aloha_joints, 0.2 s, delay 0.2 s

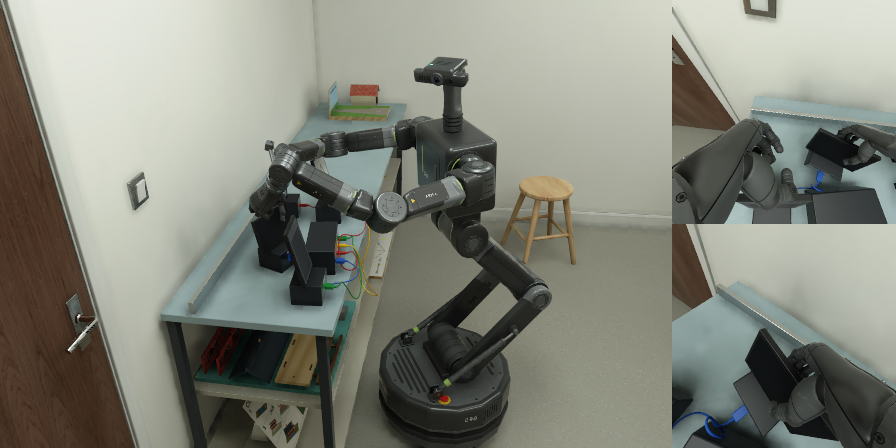R joints 83 24 -70 76 61 -83 72, 610 -87 165, -17 31 -94, 92 -30 -26, 43, tips 15 18 125, 21 77 125, 4 75 125, -12 76 122, -28 78 109. L joints 89 19 -44 52 75 -91 41, 633 105 306, -33 -55 -77, -93 7 36, 14, tips 17 -27 107, 17 -67 108, 6 -44 74, -10 -40 66, -21 -39 59. Torso joints 277. Base. Camera 782 1662 1078, -19 -86 -47, -97 24 -5
[1.547, 0.324, -0.772, 0.900, 1.309, -1.594, 0.707, 0.14, 0.017, -0.027, 0.107, 0.017, -0.067, 0.108, 0.006, -0.044, 0.074, -0.010, -0.040, 0.066, -0.021, -0.039, 0.059, 1.456, 0.420, -1.228, 1.325, 1.071, -1.453, 1.260, 0.45, 0.015, 0.018, 0.125, 0.021, 0.077, 0.125, 0.004, 0.075, 0.125, -0.012, 0.076, 0.122, -0.028, 0.078, 0.109, 0.277, 0.000, 0.000, 0.000]

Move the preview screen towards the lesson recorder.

[1.547, 0.324, -0.772, 0.899, 1.309, -1.594, 0.707, 0.36, 0.014, -0.010, 0.114, 0.015, -0.083, 0.115, 0.006, -0.044, 0.075, -0.010, -0.040, 0.066, -0.021, -0.039, 0.059, 1.474, 0.416, -1.213, 1.301, 1.101, -1.475, 1.238, 0.71, 0.015, 0.006, 0.125, 0.021, 0.090, 0.125, 0.004, 0.088, 0.125, -0.012, 0.089, 0.122, -0.028, 0.090, 0.109, 0.277, 0.000, 0.000, 0.000]
